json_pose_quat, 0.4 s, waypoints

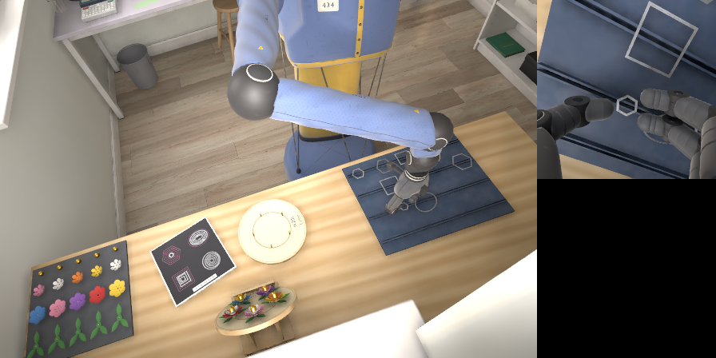R 693 110 814, -1 0 -100, -57 82 1, 27, tips 0 -26 159, 15 24 160, -15 24 160. Base. Camera 1193 -224 1848, -53 -8 -84, 7 99 -13
{"arm": {"position": [0.693, 0.110, 0.814], "rotation": [0.007, 0.299, -0.954, -0.003], "gripper": 0.027, "thumb": [0.000, -0.026, 0.159], "index": [0.015, 0.024, 0.160], "middle": [-0.015, 0.024, 0.160]}, "base": [0.000, 0.000, 0.000]}

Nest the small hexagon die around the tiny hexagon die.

{"arm": {"position": [0.694, 0.112, 0.810], "rotation": [0.005, 0.299, -0.954, -0.005]}}
